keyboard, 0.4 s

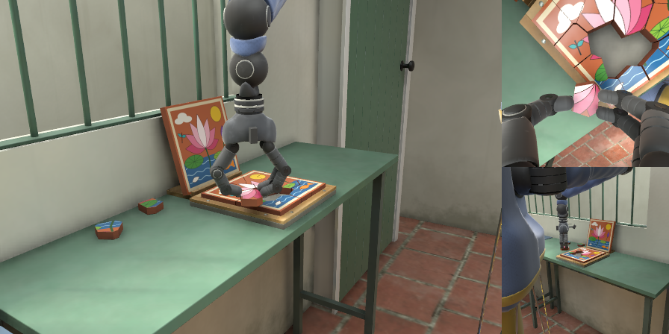R -8 326 897, -1 100 0, 98 1 18, 35, tips 0 -29 159, 15 28 160, -15 29 160. Base. Camera 1189, -1 28 96, 100 2 0

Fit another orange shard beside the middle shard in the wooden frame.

> d5 r1 w72 k1 e37 x15
